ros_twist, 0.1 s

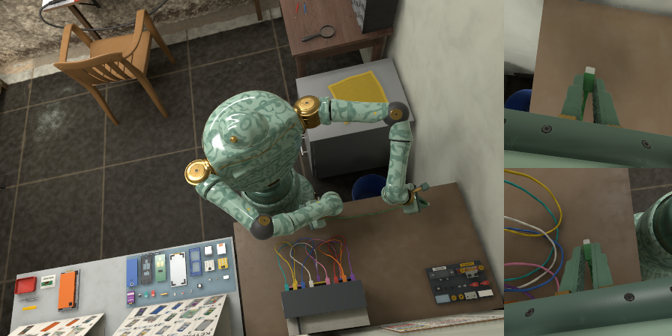R 380 2 68, -16 -62 -77, -97 24 1, 11. L 565 464 66, 32 56 -76, 88 -48 1, 14. Base. Camera 727 -106 1577, -41 3 -91, 48 86 -18

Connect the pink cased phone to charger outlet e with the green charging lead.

right_twist: {linear: {x: 0.005, y: -0.026, z: 0.140}, angular: {x: -0.02, y: -0.01, z: 0.73}}
right_gripper: {position: 0.000}
left_twist: {linear: {x: -0.019, y: -0.119, z: 0.123}, angular: {x: 0.03, y: -0.02, z: -0.73}}
left_gripper: {position: 0.000}
cmd_vel: {linear: {x: 0.000, y: 0.000}, angular: {z: 0.00}}
